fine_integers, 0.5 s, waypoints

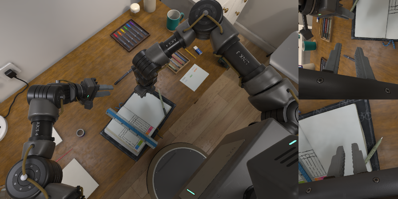R 517 -121 95, 3 0 -100, 11 -99 0, 15. L 603 19 209, -26 -73 -64, 5 65 -76, 26. Camera 261 107 929, 24 -24 -94, -70 -71 0
51719,-12055,9479,-31360,-1691,-517,1488,60335,1852,20888,-2321,-26535,12129,2638

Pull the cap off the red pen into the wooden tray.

58914,-30862,9340,-31398,-812,-541,1488,60340,1870,20831,-2327,-26533,12133,2638
